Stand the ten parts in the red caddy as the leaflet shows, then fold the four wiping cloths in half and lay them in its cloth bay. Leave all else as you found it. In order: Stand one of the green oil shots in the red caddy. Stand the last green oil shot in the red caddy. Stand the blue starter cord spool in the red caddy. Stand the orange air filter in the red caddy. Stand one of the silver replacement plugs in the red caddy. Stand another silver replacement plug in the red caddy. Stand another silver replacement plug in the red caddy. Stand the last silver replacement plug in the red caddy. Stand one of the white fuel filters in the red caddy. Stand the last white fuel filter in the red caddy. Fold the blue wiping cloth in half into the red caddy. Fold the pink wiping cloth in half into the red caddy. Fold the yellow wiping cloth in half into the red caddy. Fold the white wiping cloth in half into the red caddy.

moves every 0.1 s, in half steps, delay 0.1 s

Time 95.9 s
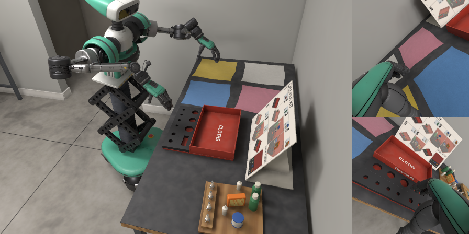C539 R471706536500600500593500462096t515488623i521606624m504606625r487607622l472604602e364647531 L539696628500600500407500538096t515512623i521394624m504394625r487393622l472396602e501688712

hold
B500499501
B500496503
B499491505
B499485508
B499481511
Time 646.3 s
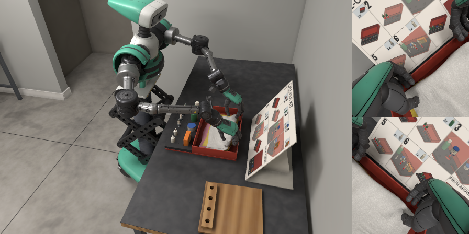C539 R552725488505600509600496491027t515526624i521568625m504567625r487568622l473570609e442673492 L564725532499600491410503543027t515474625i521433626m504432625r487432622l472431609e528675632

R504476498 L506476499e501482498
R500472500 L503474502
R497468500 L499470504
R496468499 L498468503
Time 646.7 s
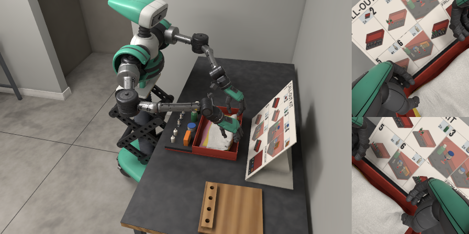C539 R552719488505600509600496491027t515526624i521568625m504567625r487568622l473570609e442672492 L565720532499600491410504543027t515474625i521433626m504432625r487432622l472431609e528672632

R496468499 L496466502
R494466501t500496500i500503500m500504500r500504500l500504500 L495468504t500502500i500498500m500498500r500498500l500497500
R490462503t500491500i500509500m500509500r500509500l500510500 L491466509t500507500i500492500m500493500r500492500l500492500
R485462504t500489500i500511500m500511500r500511500l500511500 L488460514t500512500i500489500m500489500r500488500l501489500
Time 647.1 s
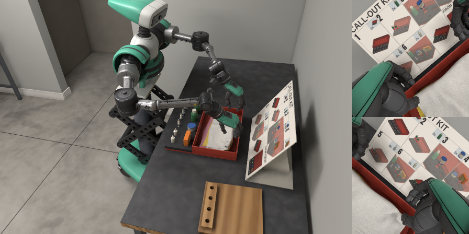C539 R551712488505600509600496491034t515523624i521571625m504571625r487572622l473574610e441671492 L564713533499600491410504543031t515476625i521430626m504430625r487429622l472427609e529669633

R478458504 L483456520t500510500l500491500
R472454505 L477456526r500495500
R467454509 L474454530e515468535
R466454510 L473454532l500499500e512450535
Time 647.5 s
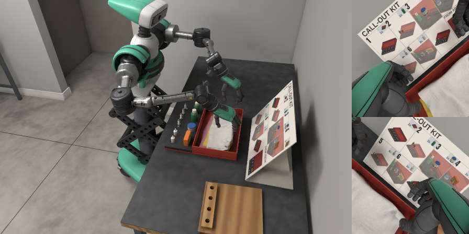C539 R546703489505600508600496491049t515515624i521579625m504579625r487580622l473581610e436669492 L560704538500600490410504543050t515486625i521421626m504421625r487420622l472419609e532664639

R469458510 L475460532e510458531
R473466508 L476466527
R479474505 L483476520
R488482504 L489482512
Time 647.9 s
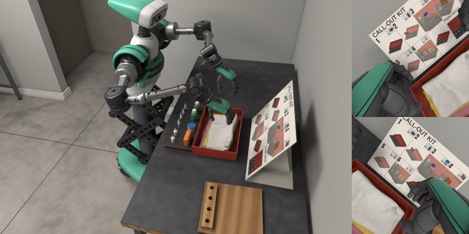C539 R540696491505600508600496491049t515515624i521579625m504579625r487580622l473581610e431668492 L555696544500600490410504543050t515486625i521421626m504421625r487420622l473418609e534658645

R493492503 L494490505
R497498500
hold
hold
hold
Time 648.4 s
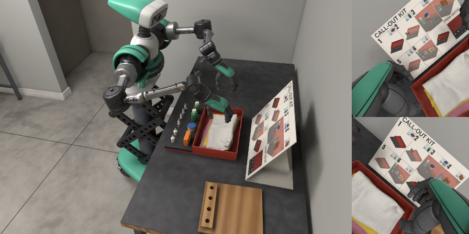C539 R539695491505600508600496491049t515515624i521579625m504579625r487580622l473581610e431667492 L554695544499600491410504543050t515486625i521421626m504421625r487420622l473418609e534657645

R496498502t500497500i500503500m500503500r500503500l500503500 L499498504t500502500i500497500m500497500r500498500l500498500
R495494504t500492500i500508500m500508500r500508500l500508499 L498496510t500507500i500492500m500492500r500492500l500492500
R490490508t500487500i500513500m500513500r500513500l500509499 L496490519t500513500i500487500m500487500r500487500l500488498
R486486510t500483500i500516500m500516500r500516500l500514496 L495486528t500517500i500484500m500484500r500484500l500487496
R481482513t500482499i500517499m500518500r500517499l499514494 L494482537t500518499i500483499m500483500r500483500l500488494
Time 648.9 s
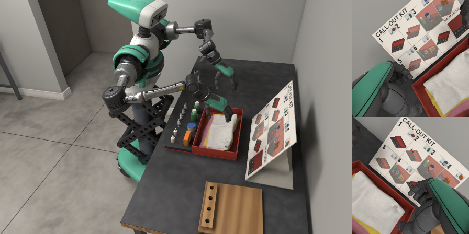C539 R537694492505600508600496491069t515505624i521590625m504589625r487590622l473591609e429667492 L554694547500600490410504543069t515495625i521411626m504411626r487410622l472408608e535657649

R478478514t500486499i500513499m500514500r500514499l500510495 L492480543t500514498i500487498m500485500r500489500l499490495
R474474516t500492499i500508499l500507496 L488476548i500492498r500492499
R471474517 L488474552r500496499e507484549
R470472518m500501500 L488472555r500497500
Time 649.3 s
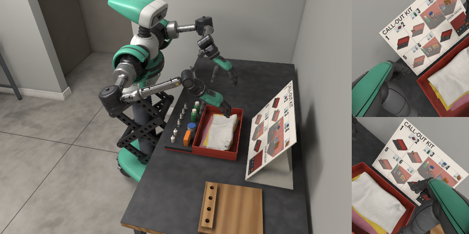C539 R533689495505600508600496491096t515488623i521606624m504605625r487606621l473601604e425666493 L552689556500600490410504543096t515511623i521395624m504394626r487395622l472397603e537655658

R469472520l499503498 L489472558502502501500
R469472520 L489472558
R469472520 L489472558
R470472518 L488474555
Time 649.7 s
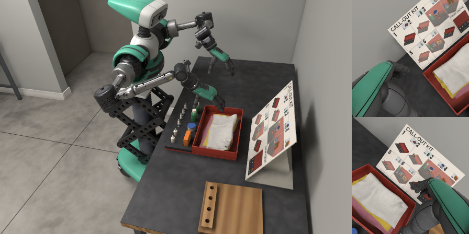C539 R526683499505600508599496491096t515488623i521606624m504606625r487606621l473601604e420666494 L549684569499600490410504544096t515512623i521394624m504393626r487393622l472396603e538653670

R470474518 L489474554
R474476516 L490476549e495488545
R477478516 L491478545
R479480512 L491482538
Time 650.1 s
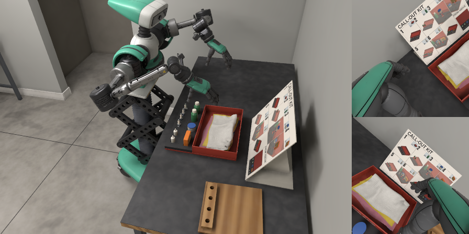C539 R520678503505600508600496491096t515488623i521606624m504606625r487606621l473601604e417666495 L547678580499600490410504544096t515512623i521394624m504393626r487393622l472396603e537651679

R483484510 L494484530
R488490506 L495488521
R492494504 L498492513
R496496502 L500496507
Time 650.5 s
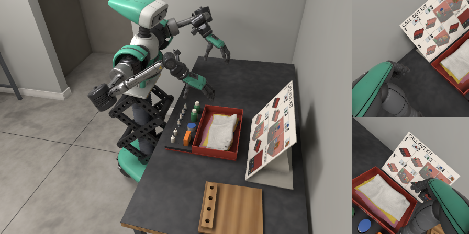C539 R517675504505600508600496491096t515488623i521606624m504606625r487606621l473601604e415666495 L546675585499600491410503544096t515512623i521394624m504393626r487393622l472396603e537651683

hold
hold
hold
hold
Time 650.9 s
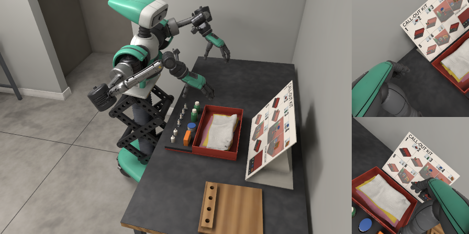C539 R517675505505600508600496491096t515488623i521606624m504606625r487606621l473601604e415666495 L546675586499600491410503544096t515512623i521394624m504393626r487393622l472396603e537651684

hold
hold
hold
hold
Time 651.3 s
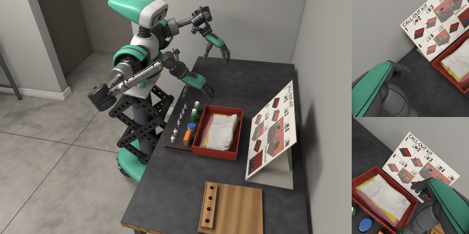C539 R517675505505600508600496491096t515488623i521606624m504606625r487606621l473601604e415666495 L546675586499600491410503544096t515512623i521394624m504393626r487393622l472396603e537651684

hold
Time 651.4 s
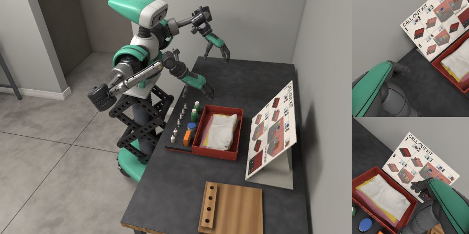C539 R517675505505600508600496491096t515488623i521606624m504606625r487606621l473601604e415666495 L546675586499600491410503544096t515512623i521394624m504393626r487393622l472396603e537651684

hold
hold
hold
hold
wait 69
done
